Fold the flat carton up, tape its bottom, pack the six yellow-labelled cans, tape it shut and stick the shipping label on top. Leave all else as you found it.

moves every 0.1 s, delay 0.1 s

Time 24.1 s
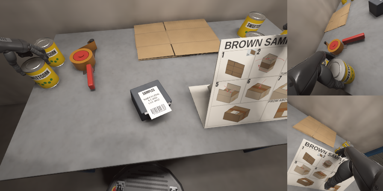C557 R584545311500600500508500600096t515488623i521606624m504606625r487607622l472604602e632539242 L386594342499600499432499427079t515500625i524406626m506405626r490457556l478458551e364553250 E505547

Lt500488501i499506501m500506500
Lt500501500i500499500m500499500r500501500
Lr500501500
L500499499t500501500i500498500m500498500
Lt500501500i500498500m500498500
Lt500503500i500500501m500496500
Lt500510499i500495500m500491500r500500503l501502502
Lt500509498i499495499r500501503l501502505
Li499492498m500494500r500501507
hold
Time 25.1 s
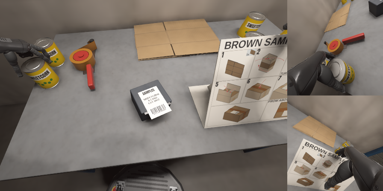C557 R584545311500600500508500600096t515488623i521606624m504606625r487607622l472604602e632539242 L386594342499600499432499427096t516512623i523397625m506395626r490459560l479461555e364553250 E505547

Li500497499l500500504
Lr500500502l500500504
Lr500500502
Lr500500502
hold
hold
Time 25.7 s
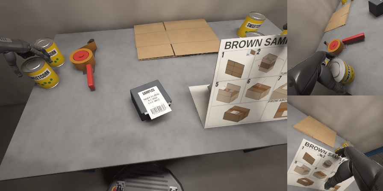C557 R584545311500600500508500600096t515488623i521606624m504606625r487607622l472604602e632539242 L386594342499600499432499427096t515512623i523394624m506394626r490460565l479461559e364553250 E505547

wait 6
L501492499
L501484499
L501471499
L500461499
L500453499
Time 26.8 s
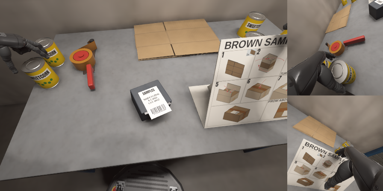C557 R584545311500600500508500600096t515488623i521606624m504606625r487607622l472604602e632539242 L386585341499600499432499427096t515512623i523394624m506394626r490460566l479461559e364551251 E505547

L501450499
L501462499
L501480499
L500495499
hold
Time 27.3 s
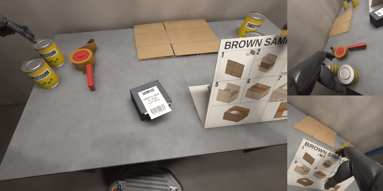C557 R584545311500600500508500600096t515488623i521606624m504606625r487607622l472604602e632539242 L386571341499600499432499427096t515512623i523394624m506394626r490460566l479461559e365550255 E505547

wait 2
Lt509499501i501495498m500498499r500500501
Lt541469500i501484493m500487497r499501512l500500502
Lt559437485i502471482m499473492r497485542l498496525
Lt547412464i502471479m499463484r493437552l489467544
Lt504411452i502481484m499471484r493402524l485429532
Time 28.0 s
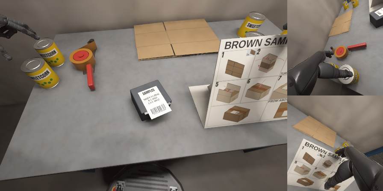C557 R584545311500600500508500600096t515488623i521606624m504606625r487607622l472604602e632539242 L386571342499600499432499427084t567473618i525373613m506374621r489457594l476462574e365550255 E505547

Lm499480485r492412491l485424505
Lt480470481i501496495m499491491r499452477l487451486
Lt491491494i500496495m499495495
Lt494496498m500498498r501495495l498494494
Rt511507502i500505498m500502500 Lt496499501i500498498m500499499l499495495
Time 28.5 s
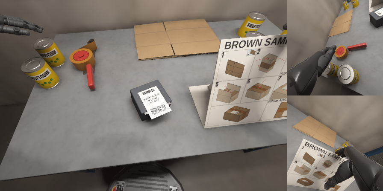C557 R584545311500600500508500600096t515488623i521606624m504606625r487607622l472604602e632539242 L386571342499600499432499427030t559398574i527358598m504347602r483357599l461381590e365550255 E505547

Rt543532499i502515493m500510498r500506498l499501499
Rt559563483i504530481m500524494r498514495l496506496 Lt499500500m500500499
Rt546586463i505529479m500538482r496528485l492513489 Lm500500499
Rt502588452i504524478m500535480r496530480l490515487
Rt484557466i502514485m501518488r497521484l492513487
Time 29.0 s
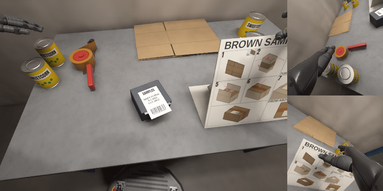C557 R584545311500600500508500600051t580575591i526637605m504644610r484633609l465613596e632539242 L386571342499600499432499427030t555396574i527357597m504347602r482356598l460377585e365550255 E505547

Rt480527485i501506493m501507493r498511489l495508492
Rt489508497i501503496m500504496r499505495
R500498499500500501500t493503499i500500499m500504496l499503496 L501499499
R494482499497503516500t495503499i500500499r500501499l499502497 L512501503
R485462498493506535500l499502497 L527503509
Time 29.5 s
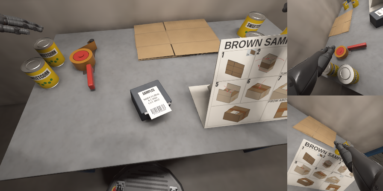C557 R583544311494600499509502600029t557603575i526639602m504653602r482645597l461621587e631539242 L387571342499600499432499427030t555396574i527357597m504347601r482356598l460377585e365550255 E505547

R481450498489509548500t494503499i501504495 L537505513501499500500
R481453498486510551500t497501499l500501499 L538505513
R484457498483511551500t500500499 L537505512501498499500e506501514
R486459497480511549500t503499500 L536505512e507500515
R489459498477511548500i500503496 L535505512501498499500e507500514
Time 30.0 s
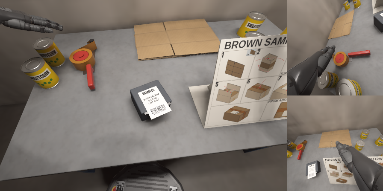C557 R571520310422561485511536593028t554604574i527640601m504653602r482645597l460623585e631539244 L405574349500600500434500425030t555396574i527357597m504347601r482356598l460377585e368551262 E505547

R491461499474510547500 L534505512
R494463500472510546500 L534505512501499499500
R497464500470509545500e504507491 L534505512501499499500
R501465501468507543500e504507489 L532505511
R503466501467506542500e504506488 L532504510501499500500
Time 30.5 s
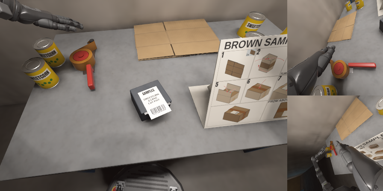C557 R568501310401490488484571568028t556604574i526641601m504653602r482645597l460623585e631542242 L419577354501600500435501424030t555396574i527357597m504347601r482356598l460377585e372552269 E505547

R506468503465504541500 L531504510502499500500
R507471504464503541500 L531504510502499499500
R510473506464501540500 L531505511501499499500
R511475506464499539500 L530505511501499499500
R513477507463497539500 L530505511
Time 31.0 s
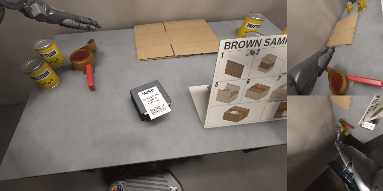C557 R573483315436427523430568519028t556604574i526641601m504653602r482645597l460623585e634546235 L436580361502600502437503423030t555396574i527357597m504347601r482356598l460377585e379553279 E505547

R514480507463496540500 L530505510501498499500
R515483508463494540500 L530505510e516499517
R516486508464493539500 L529504510
R517489509465492539500 L529503510501499500500
R517491509466491539500 L529504510
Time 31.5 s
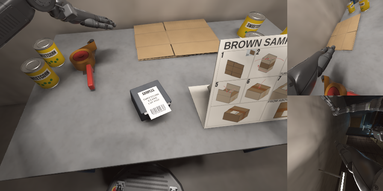C557 R583475321482429568402509483028t556604574i526641601m504653602r482645597l460623585e635547229 L451583367502600503438504421030t555396574i527357597m504347601r482356598l460377585e387553288 E505547

R517494510466489540500 L529505510501499499500
R516496509467488540500 L529505510501499499500
R516499509468488540500 L529505510502499499500
R516502509469488541500 L529504510
R515504509469487542500 L528504510501499499500
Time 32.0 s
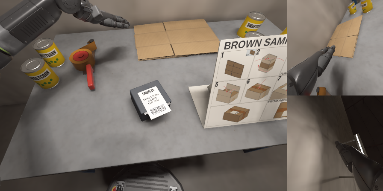C557 R592476328500474596426435482028t556604574i526641601m504653602r482645597l460623585e635547226 L466586372503600504440505421030t555396574i527357597m504347601r482356598l460377585e397555295 E505547

R514506508470487542500 L528504510501498499500
R513508507471487542500 L528504510e523498513
R513511507471487543500 L529504510
R512513507472487544500 L528503510501499500500
R511514506472488544500 L529504510
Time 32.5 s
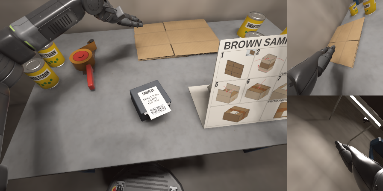C557 R599484332479518596491402517028t556604574i526641601m504653602r482645597l460623585e635546225 L480588378504600505441506419030t555396574i527357597m504347601r482356598l460377585e408555302 E505547

R508517505473488543500 L528504510501499499500
R506518504473489543500 L528504510501499499500
R505520503474490541500 L526505509502498499500
R503519502476491539500 L525504509
R502520500478492535500 L523503508
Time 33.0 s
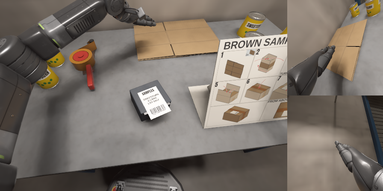C557 R601494334443530576546435560028t556604574i526641601m504653602r482645597l460623585e635546225 L493591383505600507443508418030t555396574i527357597m504347601r482356598l460377585e421556306 E505547

R501520500479493532500 L521502507
R501520499480493530500 L519502506501499499500
R499519499481494528500 L518502506
R499519498483495527500 L517503506
R498519498483495526500 L517502506501499500500
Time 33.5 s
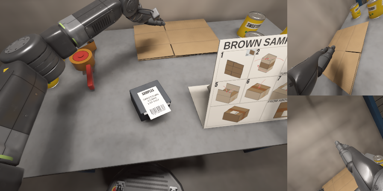C557 R600504334422518560559487580028t556604574i526641601m504653602r482645597l460623585e635547223 L503592387505600507444509418030t555396574i527357597m504347601r482356598l460377585e432556308 E505547

R499520498483494526500 L517502506
R499519498483494525500 L517502506
R498520498482494526500 L517502506
R498519498483495525500 L517502505501499499500
R498513498488496517500 L512500503
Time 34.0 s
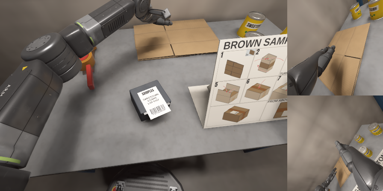C557 R600512333414500551548531582028t556604574i526641601m504653602r482645597l460623585e635547222 L511594390505600508445509417030t555396574i527357597m504347601r482356598l460377585e441556309 E505547

L505500501
R498499499499499501500
hold
R498498499
hold
hold
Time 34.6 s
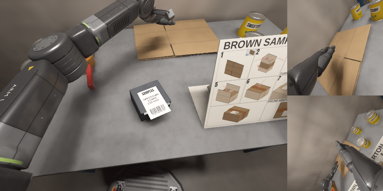C557 R600515333413494548542543580028t556604574i526641601m504653602r482645597l460623585e635548221 L514594391506599508446510417030t555396574i527357597m504347601r482356598l460377585e445556309 E505547

R498497498 L498498498e500496501
hold
R498497498
hold
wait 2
L499522499
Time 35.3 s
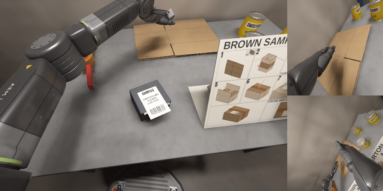C557 R599514332413494548542543580028t556604574i526641601m504653602r482645597l460623585e635548221 L513594391506599508446510417030t555396574i527357597m504347601r482356598l460377585e444555309 E505547

L499545499
R498499499 L499561499
L500555500
L500544499
L499530499
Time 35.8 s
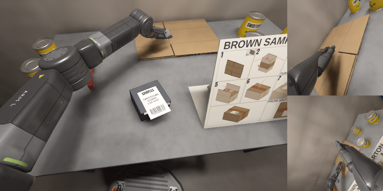C557 R599514332413494548542543580028t556604574i526641601m504653602r482645597l460623585e635548221 L514616391506600508445510417030t555396574i527357597m504347601r482356598l460377585e447567307 E505547

L498521499
L499518498
L499513498m500501502
Lm500501502
hold
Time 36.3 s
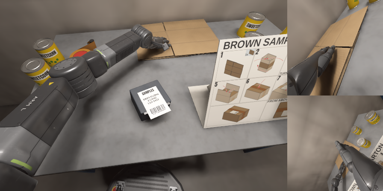C557 R599514332413494548542542580028t556604574i526641601m504653602r482645597l460623585e635548222 L514624392507599511446513417032t555396574i527355595m504343597r482354596l460377585e448571307 E505547

Lm501504506
Li500503503m501505506r501501502
L496505492m501507508e497496501
L492505482496498503500i500503504m501507509r501502503e481497502
L488505472496496503500m501507508r501502502
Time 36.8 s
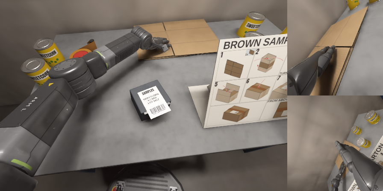C557 R599514333413494548542543580028t556604574i526641601m504653602r482645597l460623585e635548222 L514625392508599512446514417033t555396574i526355594m504343597r482353596l460377585e446571307 E505547

L485505467496496502500i501504505m501508509r500501502
L485504467496496502500
L485505467496496502500m501509510r500503503
L486506468496495502500i500503503r500502501
L485506468496495502500i500503503m500507507r500501500
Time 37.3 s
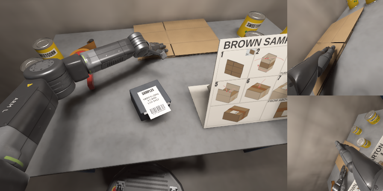C557 R599514332413494548542542580028t556604574i526641601m504653602r482645597l460623585e635548221 L509624378507599512451514414031t555396574i527357597m505345600r483355598l460377585e430572305 E505547

L485506468496495502500m500508508r500499499e480501495
L485506468496496502500m500507506
L486506468496496502500m500508508
L486507468496495502500m500506505
L486506468496495502500i499501501m500506505
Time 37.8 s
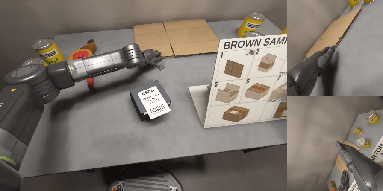C557 R599514332413494548542543580028t556604574i526641601m504653602r482645597l460623585e635548222 L503624365506599513457514411029t555396574i527358598m505346602r483355597l460377585e418574302 E505547

L486506468496495502500m500504503
L485505468496496502500i500499499m500505503e486501494
L485505468496496502500i500498498m500503501e487500495
L488503475496496501500m499500498
L494500486m499499498
